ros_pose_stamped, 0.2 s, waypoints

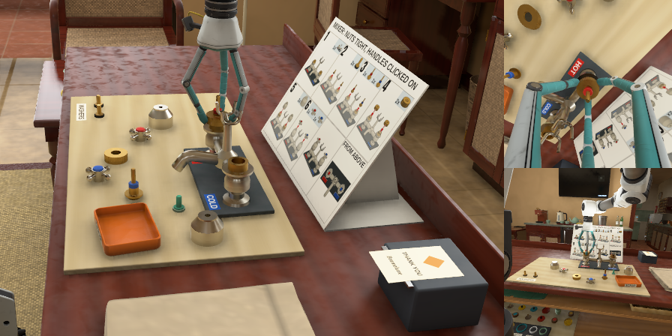R 663 -199 107, 1 0 -100, 100 5 1, 40, tips 0 -27 199, 23 13 199, -22 13 199. Base. Camera 298 -1375 626, 31 83 -45, 94 -33 6
pose: {position: {x: 0.6629, y: -0.1995, z: 0.1066}, orientation: {x: 0.689, y: 0.725, z: 0.001, w: 0.003}}
gripper: {position: 0.0401}
thumb: {thumb_x: 0.0000, thumb_y: -0.0265, thumb_z: 0.1990}
index: {index_x: 0.0234, index_y: 0.0131, index_z: 0.1989}
middle: {middle_x: -0.0223, middle_y: 0.0131, middle_z: 0.1993}
base: {forward: 0.0000, left: 0.0000, turn_left: 0.000}

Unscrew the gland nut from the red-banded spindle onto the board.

pose: {position: {x: 0.6630, y: -0.1987, z: 0.1117}, orientation: {x: 0.690, y: 0.724, z: 0.001, w: 0.002}}
gripper: {position: 0.0256}
thumb: {thumb_x: 0.0000, thumb_y: -0.0123, thumb_z: 0.1952}
index: {index_x: 0.0072, index_y: 0.0020, index_z: 0.1931}
middle: {middle_x: -0.0050, middle_y: 0.0033, middle_z: 0.1939}
base: {forward: -0.0002, left: 0.0000, turn_left: 0.000}
